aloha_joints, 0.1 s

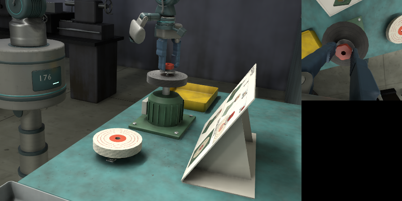R joints -12 46 78 0 56 -149, 676 138 231, 1 0 -100, -32 -95 0, 43. Torso joints 338. Camera 1328 -778 489, -57 75 -33, 78 62 5
[-0.211, 0.805, 1.354, -0.002, 0.972, -2.605, 0.48, 0.338]

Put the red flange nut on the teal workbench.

[-0.210, 0.803, 1.356, -0.005, 0.966, -2.664, 0.37, 0.338]
